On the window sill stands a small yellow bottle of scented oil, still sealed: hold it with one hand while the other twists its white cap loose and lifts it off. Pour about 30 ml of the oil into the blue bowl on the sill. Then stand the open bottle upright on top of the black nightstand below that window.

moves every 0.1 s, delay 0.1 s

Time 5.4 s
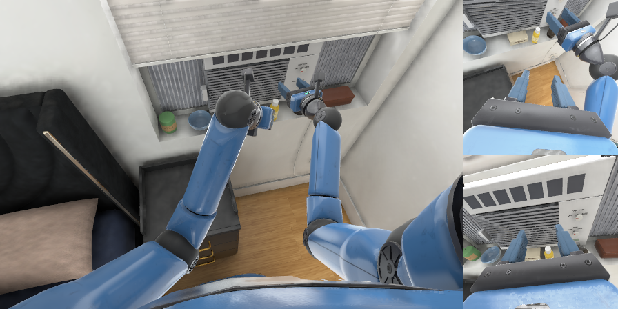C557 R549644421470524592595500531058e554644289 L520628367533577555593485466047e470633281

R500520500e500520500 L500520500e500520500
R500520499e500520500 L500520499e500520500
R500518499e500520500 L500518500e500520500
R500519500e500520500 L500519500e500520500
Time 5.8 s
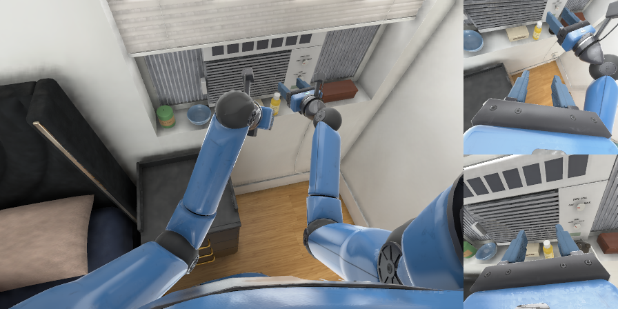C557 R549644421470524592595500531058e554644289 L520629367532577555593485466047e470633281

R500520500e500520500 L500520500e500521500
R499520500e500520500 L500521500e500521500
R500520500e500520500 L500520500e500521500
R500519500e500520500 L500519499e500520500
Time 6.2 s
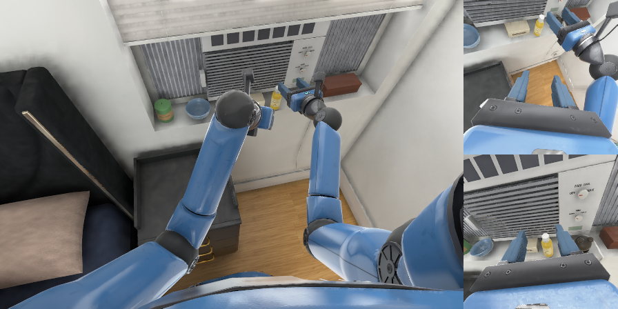C557 R549644421470524592595500531058e554644289 L520629367532577555593485466047e470633281

R500520500e500520500 L500519499e500520500
R500520499e500520500 L500520500e500520500
R500519499e500520500 L500519500e500520500
R500519500e500520500 L500519500e500520500
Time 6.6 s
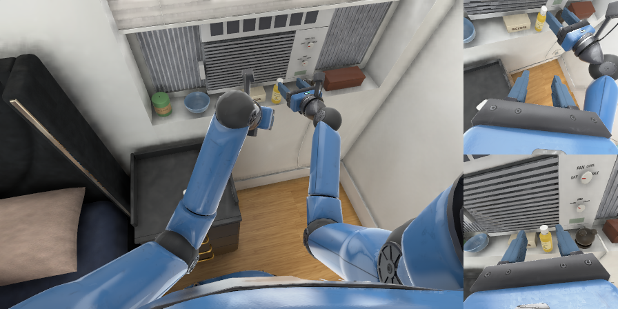C557 R549644421470524592595500531058e554644289 L520629367532577555593485466047e470633281

R500520500e500520500 L500520500e500520500
R500519500e500520500 L500519500e500520500
R500517500e500520501 L500517500e500519501
R500513500e500520501 L500513500e501518503
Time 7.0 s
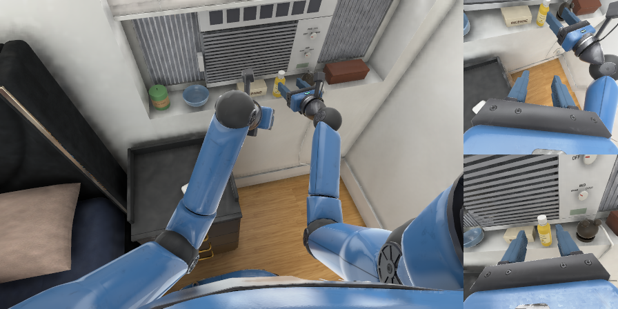C557 R549644421470524592595500531058e554644289 L520628367532577555593485466047e470633281

R500509500e500514501 L500509499e501513502
R500505500e500507500 L499506499e500507500
hold
R500501499
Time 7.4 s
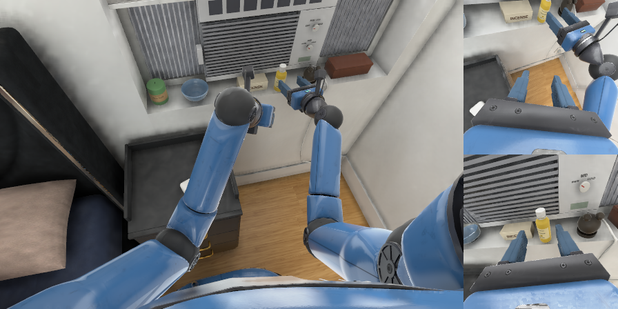C557 R549642421470524592595500531058e554644290 L520626367533577555593485466047e470633282

hold
hold
hold
R497507509502501501500
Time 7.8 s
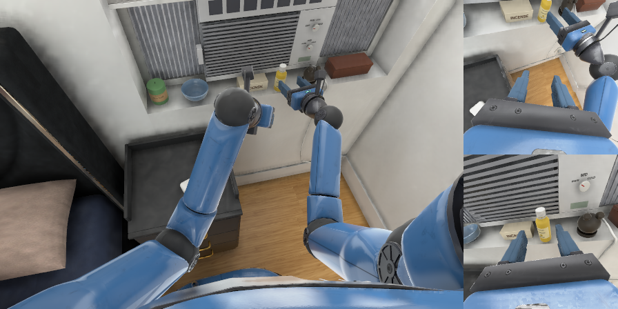C557 R549642421470524592595500531058e554644289 L520627367532577555593485466047e470633282

R495514520504502502500
R493516529505502501500
R492514534504502501500
R492509532
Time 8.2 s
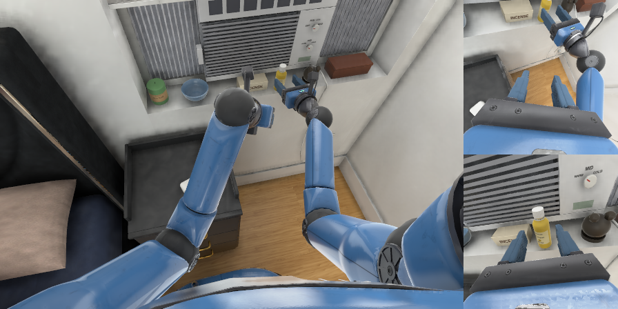C557 R547647431472518594596500529058e554642295 L520627367532577555593485466047e470633282

R493504526
R494501518
R497500510
R499500504
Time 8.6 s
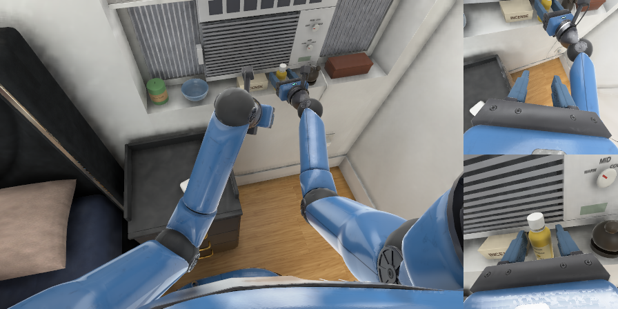C557 R544649441472518594596500528058e553636305 L520627367532577555593485466047e470633282

R500500501
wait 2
R500500500500500500460
R500500500500500500460
R500499500500500500460
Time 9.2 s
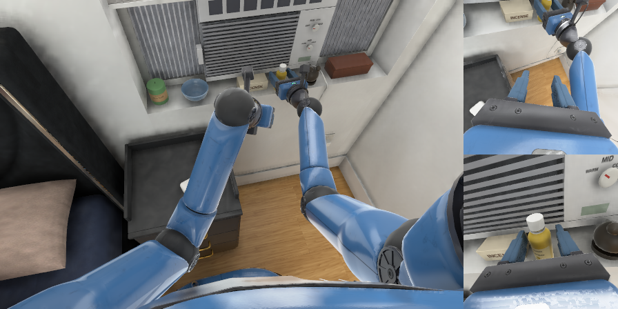C557 R544649442472518594596500528058e553636307 L520627367532577555593485466047e470633282

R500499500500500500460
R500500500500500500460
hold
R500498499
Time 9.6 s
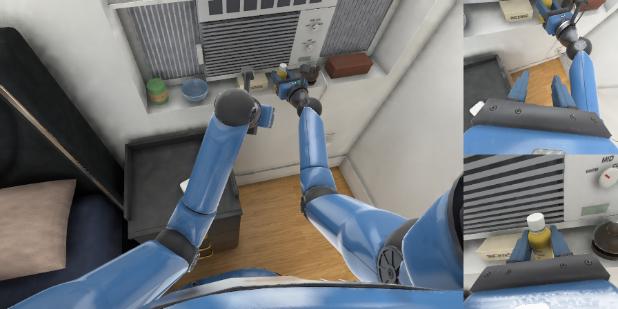C557 R544649442472518594596500528039e553636307 L520627367532577555593485466047e470633282

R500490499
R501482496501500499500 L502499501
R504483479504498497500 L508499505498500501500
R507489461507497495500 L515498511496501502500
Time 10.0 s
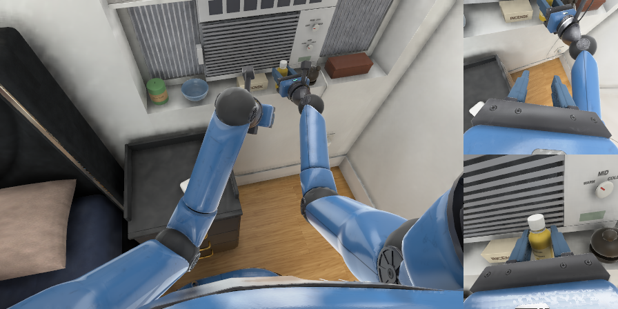C557 R544644440472517595596498528040e553636306 L521627368532577555593485466047e470633282

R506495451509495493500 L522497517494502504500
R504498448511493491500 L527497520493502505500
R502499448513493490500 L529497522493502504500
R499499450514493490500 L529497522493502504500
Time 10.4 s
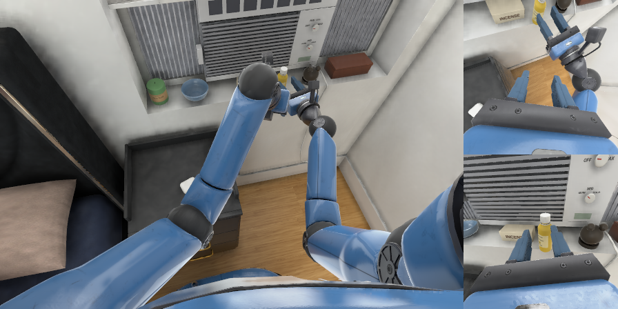C557 R546643419466507594592483534036e553644288 L531626376529584546593487465047e477623291

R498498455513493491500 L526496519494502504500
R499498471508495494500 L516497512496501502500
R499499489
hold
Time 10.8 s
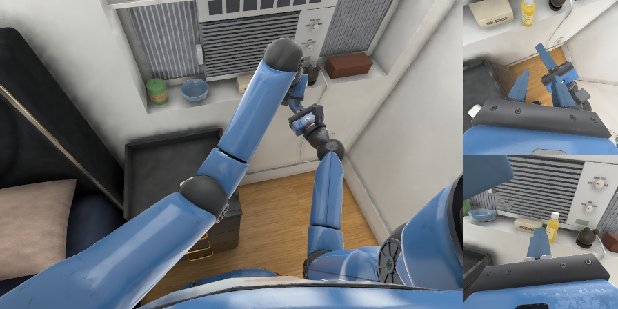C557 R546642403459498591587468538000e552648272 L540625382526589539593489464047e485609300

hold
R503501506497502502540 L500500500500500500500
R507503511494504505540
R509505516491505507540
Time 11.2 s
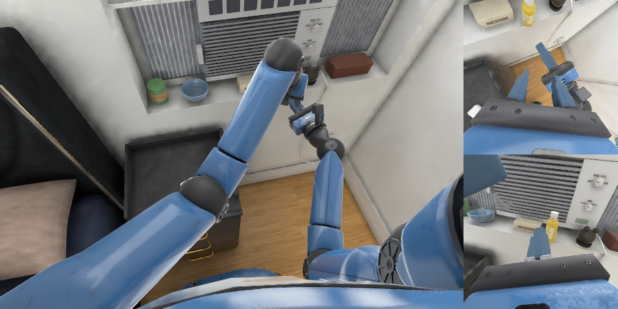C557 R547642405461500592588471537000e552648273 L540625382526588539593489464047e485609300

R510507520489507508540
R507506521488508508540
R502504519488507508540
R500502516490507507536
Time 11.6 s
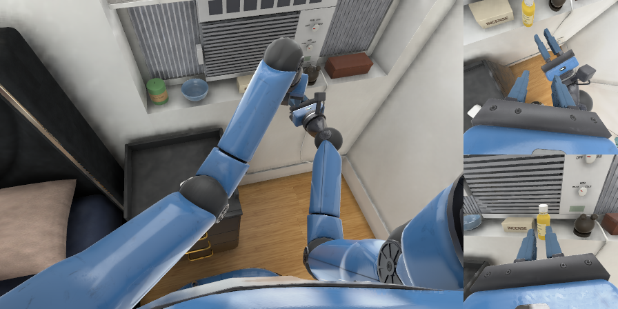C557 R550645414470511595594488531029e553647279 L540625382526588539593489464047e485609300

R499502513491506506500
R498501509494504505500
R499501505496503503500
R500500502
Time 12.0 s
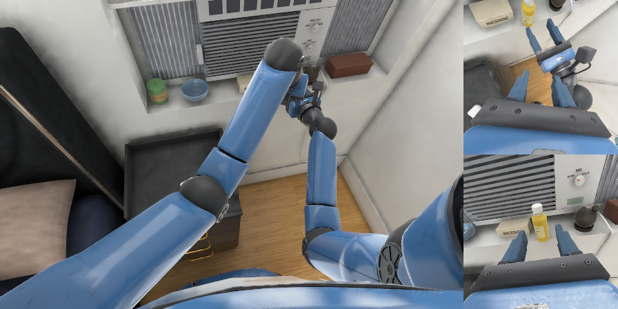C557 R550646419476520595597499525057e553645284 L540625382526588539593489464047e485609300

hold
hold
R497503509501500501500
R494506520502500501500
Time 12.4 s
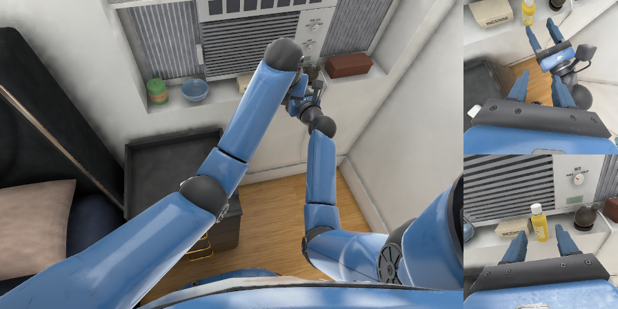C557 R550646420477521595597500524057e553645285 L540625382526588539593489464047e485609300

R492506528502500501500
R492505531502500500500
R492503529
R494502523
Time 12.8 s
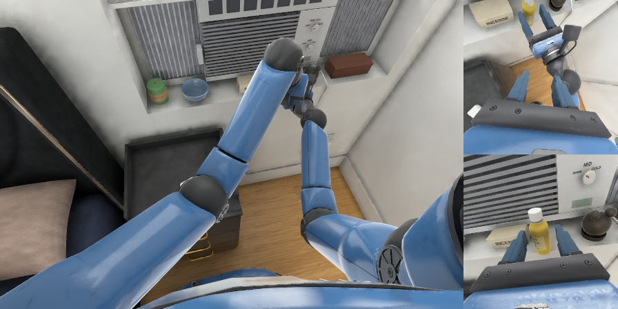C557 R546649432476517596597500524057e553642295 L540625382526588539593489464047e485609300

R496501515
R498500509
R499499504
hold
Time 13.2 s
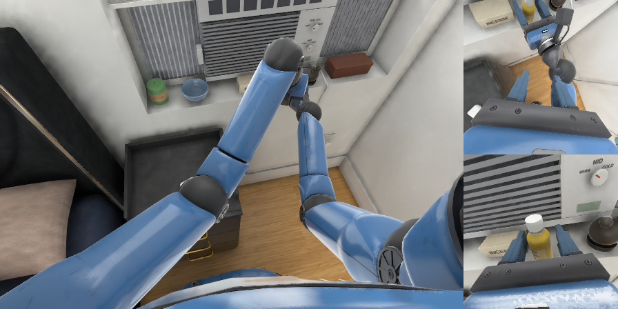C557 R545649439476517596597500524057e552638302 L540625382526588539593489464047e485609300

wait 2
R500500500500500500460
R500500500500500500460
R500499500500500500460
hold
R500500500500500500460
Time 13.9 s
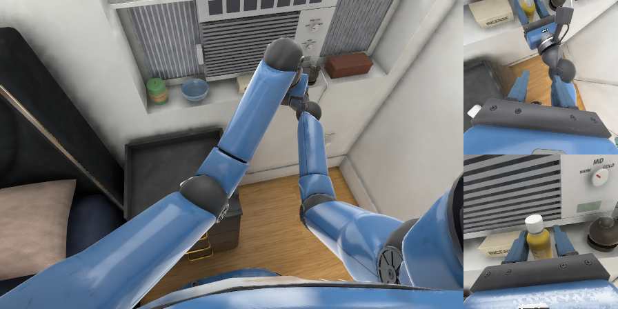C557 R545649439476518596597500524042e552638303 L540625382526588539593489464047e485609300

R500500500500500500490
R500498500500500500490
R500490499500500500490
R501482496501499500500 L499498500
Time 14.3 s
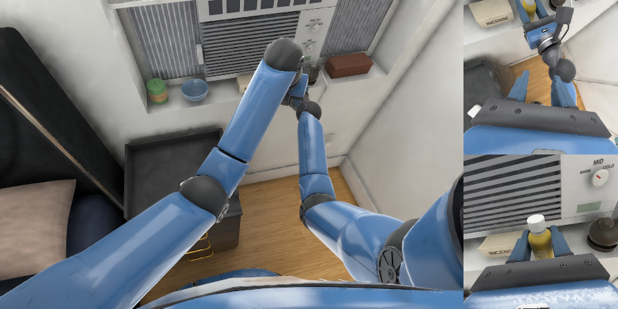C557 R545649439476518596597500524040e552638303 L540625382526588539593489464047e485609300

R504483479503498498500 L496494499
R507489460506496495500 L492489498
R505494451510494492500 L488483498499501501500
R502497451512492490500 L488482500
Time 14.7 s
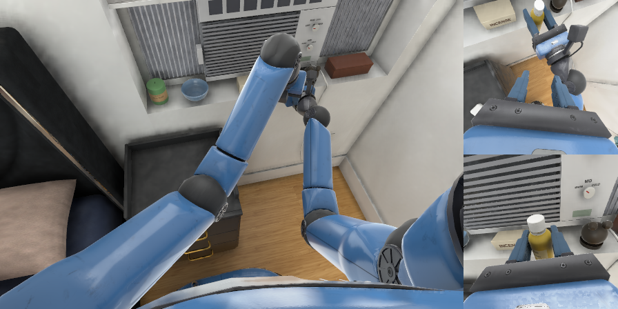C557 R547643427473513595596493528040e553642294 L538622382526589539593489464047e485609300

R500498453513492489500 L500494503499501501500
R498498456514492489500 L513508506498500501500
R498498461512492490500 L517512506499500501500
R498498466510493492500 L515512504
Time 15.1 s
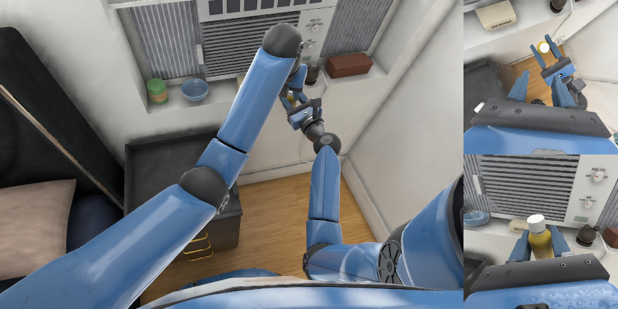C557 R546642407463501593589472536040e552647276 L539621384525590536593489464047e486605303

R498498476508495494500 L510509503
R499498485505497497500 L506505502
R499499493
R500500498501500499500
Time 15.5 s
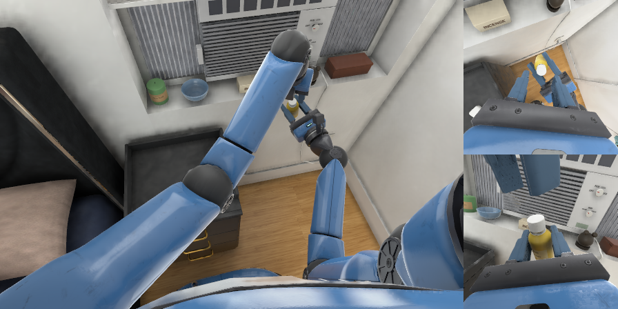C557 R546642397457495590584462538040e551648268 L543624385524590537593490463047e488603303

hold
hold
L502507502
L505514505
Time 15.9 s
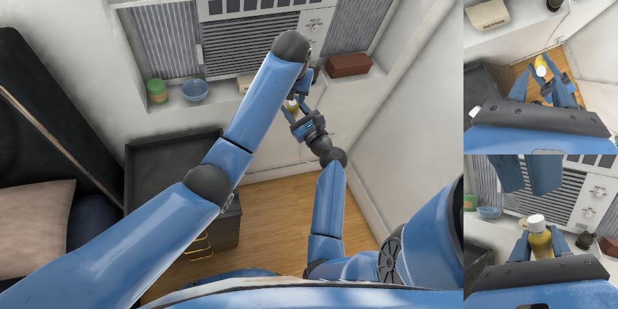C557 R546642397457495590584461538040e551648267 L544625385525590537592490463047e488603303

L506518507
L506519507500500499500
L504516506
L502511505
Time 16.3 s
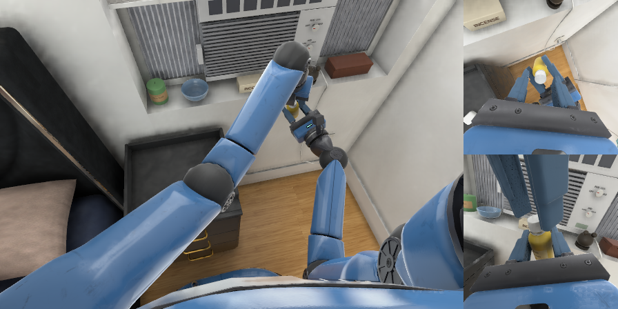C557 R546642397457495590584461538040e551648267 L546633388525590536592489463047e488602303

L501505502
hold
hold
L500499500500500500460
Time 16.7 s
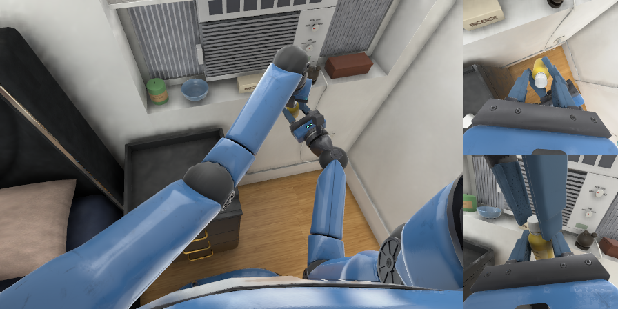C557 R546642397457495590584461538040e551648267 L546635389525590537592489463047e488602303

L500499500500500500460
L500499500500500500460
L500500500500500500460
hold
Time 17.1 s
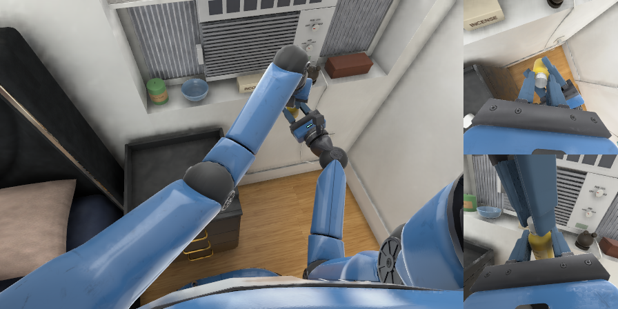C557 R546642397457495590584461538040e551648267 L547635389525590536592489463023e488602303

hold
L500500500499497499500
L500499500494480492500
R500499500 L500499500489461484500
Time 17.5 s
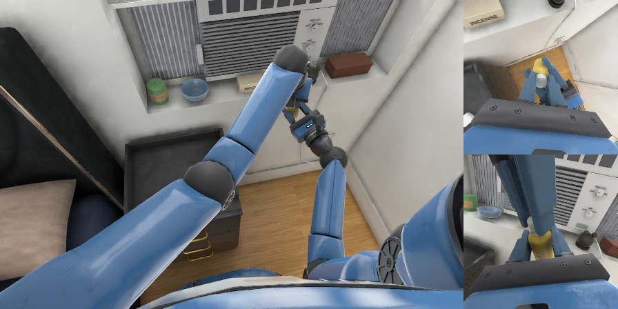C557 R546642397456495590584461539040e551648267 L547635389525590536594486469023e488602303

L500499499487452480500
L500499499486451480500
L500499499486451480500
R500499500500500501500 L500499500486451480500
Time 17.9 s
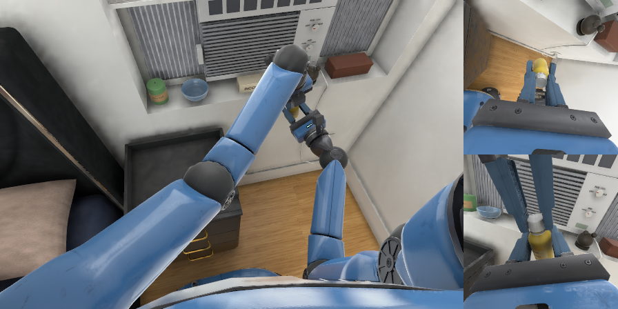C557 R546642397457495590584461538040e551648267 L546635389525590536582461541023e488602303

L501500500487451480500
L501499500487451480500
L500499499487452480500
L500499499487452479500
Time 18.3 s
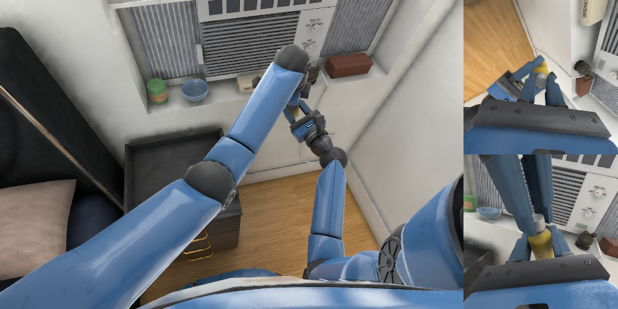C557 R546642397457494590584461538040e551648267 L546635389524590536518459589023e489601303

L500500500487451479500
L500499500486451480500
L500499500487452480500
L501499500487451480500
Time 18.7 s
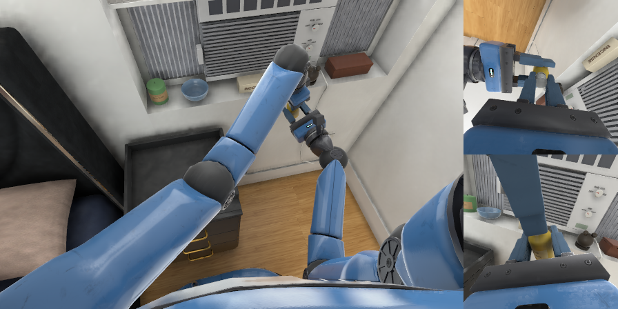C557 R546642397457495590584461538040e551648267 L546635389525590536442484580023e488601304

L500499500487451480500
L500499500487451480500
L500499500487451480500
L500499500487451480500
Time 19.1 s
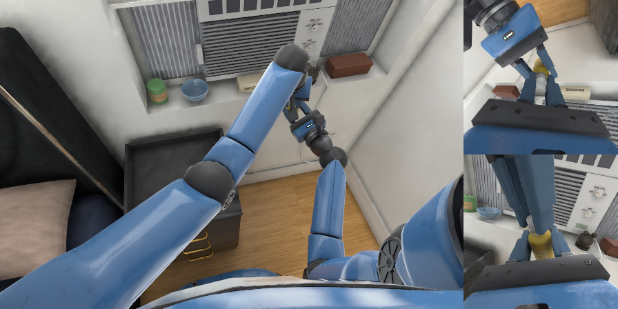C557 R546642397457494590584461538040e551648267 L546635389525590536404519519023e488601304

L500499500487451480500
L500499500487451480500
L500499500487451480500
L500499500487451481500
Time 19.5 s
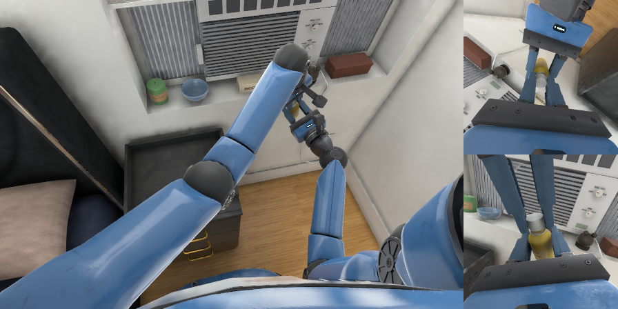C557 R546642397457494590584461538040e551648267 L546635389525590536428542445023e488601304

L500499500487451481500
L500499500487451481500
L499500500487451480500
L500500500487451480500
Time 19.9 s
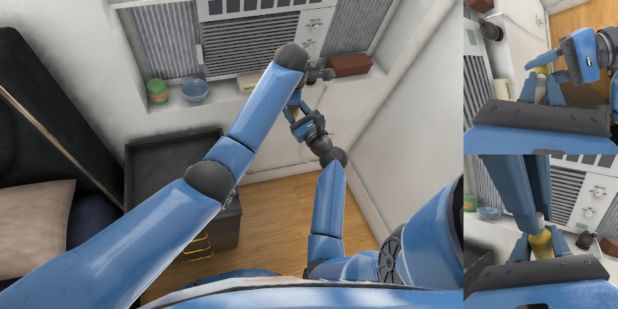C557 R546642397457495590584462538040e551648267 L546634389525590536499537407023e488601304

L500500500487451481500
L500498499488455482500
L498494497492472488500
L497490495
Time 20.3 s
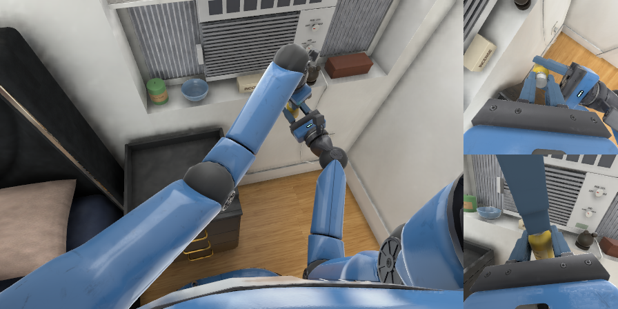C557 R546642397457495590584461538040e551648267 L546634389525590536566512425023e488602303

L496487495
L497488495
L498493497
hold
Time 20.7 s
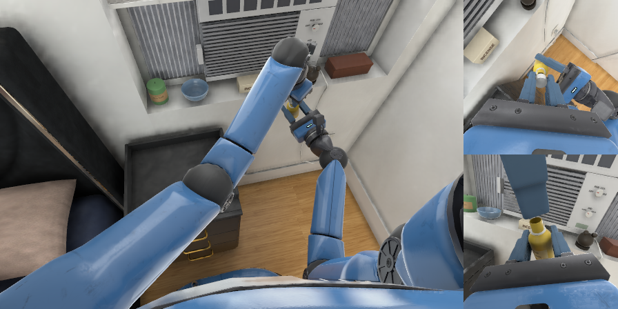C557 R546642397457495590584461538040e551648267 L545629387525590536568510428023e488603303

hold
L488499493
L476498486
L465504480499498501500
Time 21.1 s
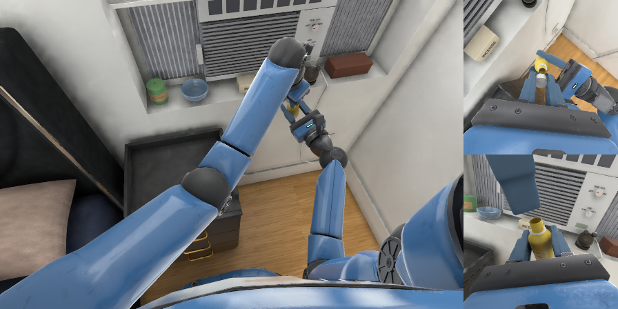C557 R546642397457495590584462538040e551648267 L541629384525590536568510427023e486605302

L458511477497496502500
L457521476496495502500
R497500500500500499500 L458526477495495503500
R487500503498499496500 L459528477494494503500
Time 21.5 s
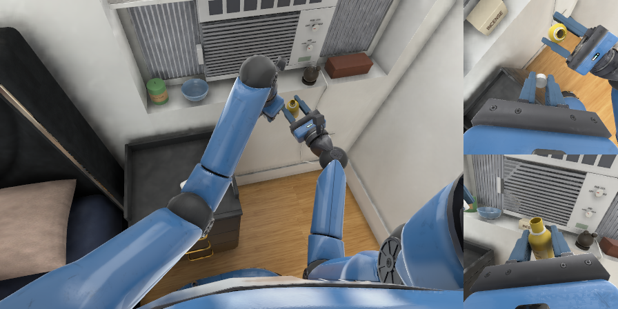C557 R546642397457495590584461538040e551648267 L524635375522591534572509431023e478619296

R474500507497498493500 L459528478494494503500
R461499511495498489500 L459528477495494503500
R453500513494498487500 L459528478495494503500
R451500513494497486500 L459528478495494503500
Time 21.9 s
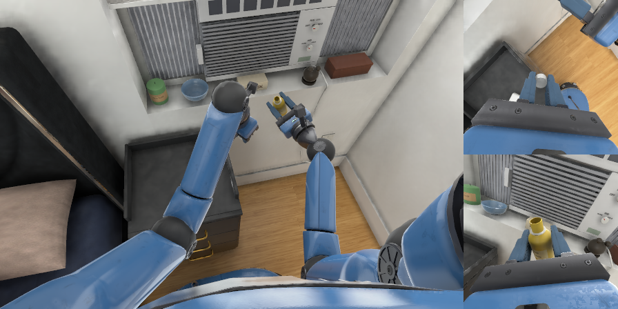C557 R532642401455506589577453543040e550648269 L506647365515595528578507437023e468630287

R450500513494497486500 L460528477494494503500
R451500513493497486500 L460528477494493503500
R451500513493497486500 L460528478495493502500
R451500513493497485500 L461528478495493502500
